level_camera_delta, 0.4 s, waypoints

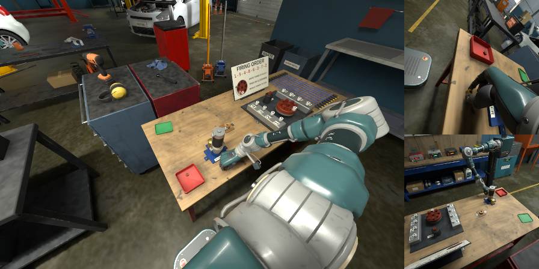R 132 695 332, 0 100 0, -98 0 -19, 1, tips 15 36 124, 16 59 126, 7 44 72, -10 40 64, -21 39 57. Base. Head -38 50. Camera 1550, 0 77 64, 100 0 0

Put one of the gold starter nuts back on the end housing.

R501482499500500500499t501511496i502488496m500500495r500500495l500500496 B500500500 E501500
